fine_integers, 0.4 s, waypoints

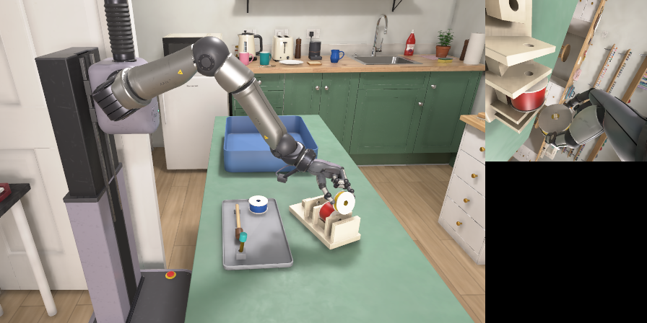R 647 -305 127, 33 -77 -54, 92 39 0, 34, tips 12 7 105, 12 69 105, 5 38 53, -8 36 47. Base. Camera 385 -1049 583, 1 90 -43, 100 -2 -1
64742,-30481,12695,12227,18535,-6657,3426,1241,670,10470,1222,6942,10506,532,3771,5256,-819,3590,4682,0,0,0

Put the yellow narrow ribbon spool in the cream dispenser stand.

64650,-30385,11988,12303,18552,-6652,1890,1258,2244,10340,1370,5494,10365,532,3773,5247,-816,3546,4716,-11,-4,1
